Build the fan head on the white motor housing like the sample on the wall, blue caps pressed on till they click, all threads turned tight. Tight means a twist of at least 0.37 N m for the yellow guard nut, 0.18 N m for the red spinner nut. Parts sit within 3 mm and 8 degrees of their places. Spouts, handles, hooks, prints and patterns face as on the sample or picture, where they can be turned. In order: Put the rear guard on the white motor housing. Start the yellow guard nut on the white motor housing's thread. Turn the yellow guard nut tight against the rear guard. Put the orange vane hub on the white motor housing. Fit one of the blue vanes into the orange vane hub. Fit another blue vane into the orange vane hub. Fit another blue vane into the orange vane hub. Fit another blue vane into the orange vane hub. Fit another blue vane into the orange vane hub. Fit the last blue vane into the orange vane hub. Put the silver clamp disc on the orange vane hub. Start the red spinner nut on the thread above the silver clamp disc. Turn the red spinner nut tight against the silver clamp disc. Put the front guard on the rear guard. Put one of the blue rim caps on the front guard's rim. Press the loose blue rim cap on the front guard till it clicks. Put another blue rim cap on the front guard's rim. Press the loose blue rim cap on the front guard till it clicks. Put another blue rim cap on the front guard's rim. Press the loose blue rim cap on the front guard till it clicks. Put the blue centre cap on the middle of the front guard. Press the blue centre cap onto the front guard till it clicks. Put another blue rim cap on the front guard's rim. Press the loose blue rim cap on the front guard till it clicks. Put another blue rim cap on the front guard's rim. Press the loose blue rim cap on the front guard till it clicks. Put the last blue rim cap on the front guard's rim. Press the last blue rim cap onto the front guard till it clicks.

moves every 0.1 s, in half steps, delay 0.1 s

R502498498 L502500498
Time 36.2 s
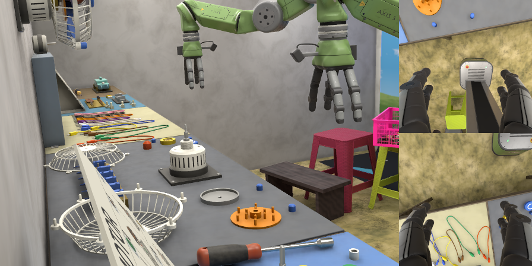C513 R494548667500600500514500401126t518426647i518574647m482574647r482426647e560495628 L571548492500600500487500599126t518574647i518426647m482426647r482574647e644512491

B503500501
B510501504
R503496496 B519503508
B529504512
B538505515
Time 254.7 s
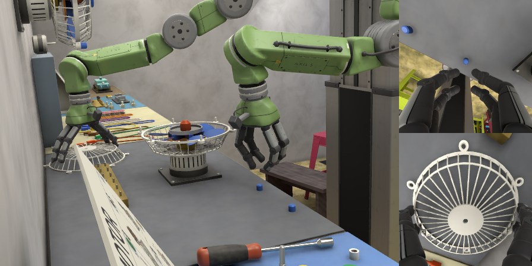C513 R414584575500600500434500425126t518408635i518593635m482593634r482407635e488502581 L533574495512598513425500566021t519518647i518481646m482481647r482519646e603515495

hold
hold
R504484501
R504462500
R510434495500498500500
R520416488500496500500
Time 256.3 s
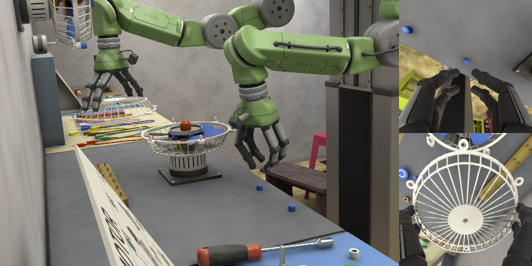C513 R444547556499600500451499413126t519408635i518593635m482593635r482408635e515503577 L533574495512598513425500566021t519518647i518481646m482481647r482519646e603515495

R594494440501482498500
R594494440501482498500
R594496440499480497500
R594498440499480497500
R594502442501482498500
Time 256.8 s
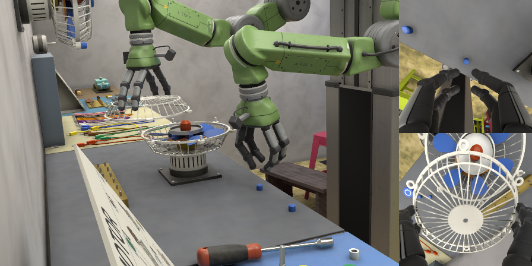C513 R468546541499600500466500406126t519408635i518593635m482593635r482408635e531506576 L533574495512598513425500566021t519518647i518481646m482481647r482519646e602515495

R593508444501482498500
R582512451499484497500
R568512458499486497500
R549516470499490497500
R531520482
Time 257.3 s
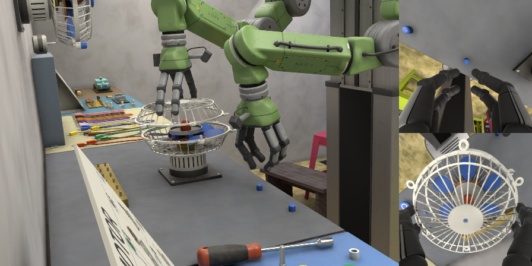C513 R488548528499600501479500402126t519408635i518593635m482593635r482408635e542508578 L533574495512598513425500566021t519518647i518481646m482481647r482519646e602515495

R514514493500498500500
R504506500500498500500
hold
hold
hold
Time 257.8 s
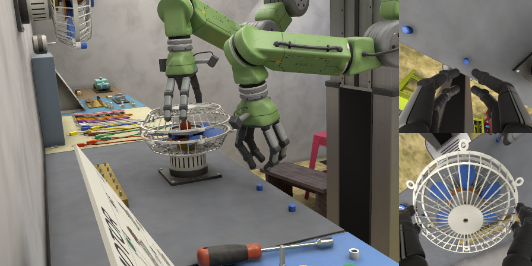C513 R490550527500600500481500402126t519408635i518593635m482593635r482408635e543510578 L533574495512598513425500566021t519518647i518481646m482481647r482519646e603515495

hold
hold
Ri500486508m500488507
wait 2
R500504500499500502500
R499508502500502504500
R501512503500502504500
R502512501
R502512501
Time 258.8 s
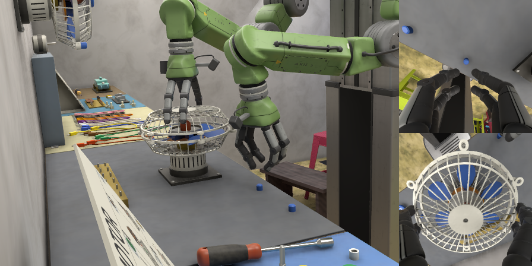C513 R490552527498600501480500402126t519409635i518593635m482593635r482408635e543512578 L533574495512598513425500566021t519518647i518481646m482481647r482519646e603515495

R500512500
R500514500
R502512501
hold
hold
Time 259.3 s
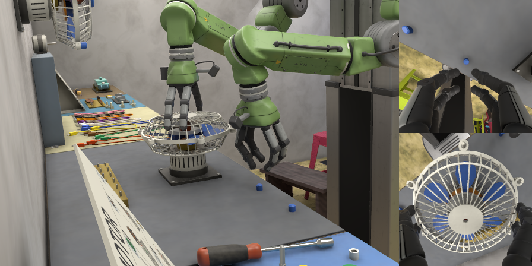C513 R490556527498600500480500402126t518409635i518593635m482593635r482408635e544514579 L533574495512598513425500566021t519518647i518481646m482481647r482519646e603515495

hold
Rt500505503i500493505m500494504r500506504
Rt500499500i500500501m500500501r500500501
Rt500499499i500501499m500501499r500499499
R500500500t500498498i500501499m500502499r500498499
Rt500498498i500502499m500502499r500498499
R502500501t500497497i500503498m500503498r500497498
Rt500493494i500506496m500505496r500494496
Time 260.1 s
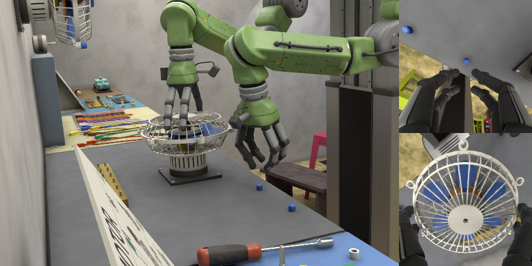C513 R490556527498600501480500402126t518406633i518596633m482596633r482405634e544514579 L533574495512598513425500566021t519518647i518481646m482481647r482519646e603515495

Rm500505496r500494496
Ri500504497
Rm500503498r500498498
R501490503i500501499r500499499
R501474503i500501499
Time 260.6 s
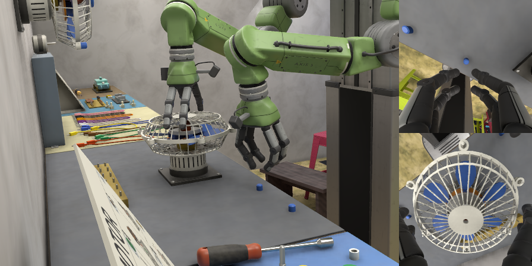C513 R490556527498600501480500402126t518400627i518601629m482602629r482399629e544514579 L533574495512598513425500566021t519518647i518481646m482481647r482519646e603515495

R500464500
R502464501
R502474501
R502486501
hold
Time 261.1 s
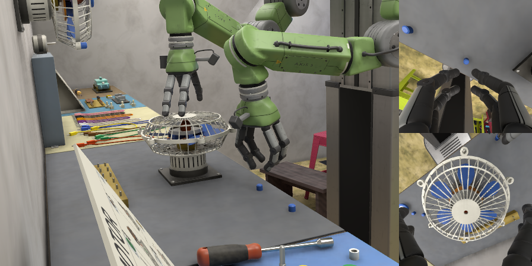C513 R490548527498600500480500402126t518400627i518601629m482603628r482398629e543510578 L533574495512598513425500566021t519518647i518481646m482481647r482519646e603515495

hold
hold
L499516502
L496532499
L496542499
L498538499
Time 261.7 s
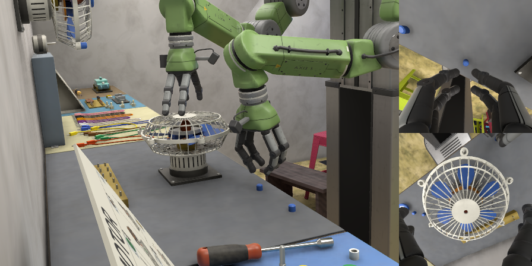C513 R490548527498600501480500402126t518400627i518601629m482603628r482398629e543510578 L533578495512598513425501566021t519518647i518481646m482481647r482519646e602516495

L502534501
L502526501
L502514501
L500504500499500502500
hold
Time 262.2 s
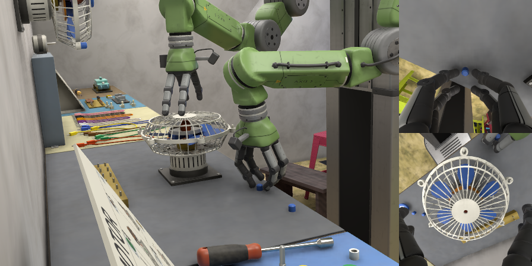C513 R490548527498600501480500402126t518400627i518601629m482603628r482398629e543510578 L533585495512598513425500566021t519518647i518481646m482481647r482519646e602519495

hold
Lt500497500i500502500m500503500r500498500
Lt500495500i500504500m500505500r500496500
hold
Lt500494500i500504500m500505500r500496500
